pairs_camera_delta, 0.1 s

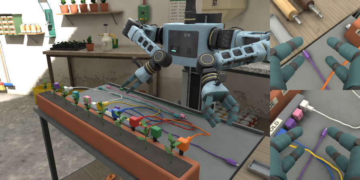R -35 -16 1035, -71 55 43, 28 -34 90, 37, tips 19 -26 131, 19 27 131, -19 26 131, -19 -26 131. L 281 97 678, 9 87 -49, -100 6 -8, 36, tips 19 26 131, 19 -26 131, -19 -27 131, -19 26 131. Base. Camera 478, -3 -94 -34

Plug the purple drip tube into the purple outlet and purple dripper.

R: position x=-24 y=+0 z=+28 rotation rx=+0.7 ry=+11.2 rz=+4.2 grip=+1 thumb thumb_x=+0 thumb_y=+0 thumb_z=+0 index index_x=+0 index_y=+0 index_z=+0 middle middle_x=+0 middle_y=+1 middle_z=+0 ring ring_x=+0 ring_y=-1 ring_z=+0 | L: position x=+14 y=+10 z=+6 rotation rx=-0.6 ry=-8.1 rz=-3.3 grip=+1 thumb thumb_x=+0 thumb_y=-1 thumb_z=+0 index index_x=+0 index_y=+0 index_z=+0 middle middle_x=+0 middle_y=+0 middle_z=+0 ring ring_x=+0 ring_y=+1 ring_z=+0 | base forward=+0 left=+0 turn_left=+0.0
